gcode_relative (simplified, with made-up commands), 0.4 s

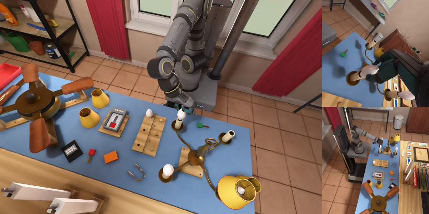R 369 7 1012, -1 1 -100, 19 98 1, 20, tips 13 16 105, 13 62 105, 5 36 62. Base. Camera 704 -23 1511, -54 -10 -83, -27 96 6

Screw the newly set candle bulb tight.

G91 G1 X0.6 Y0.8 Z1.0 A0.0 B-0.2 C30.3 S20.1
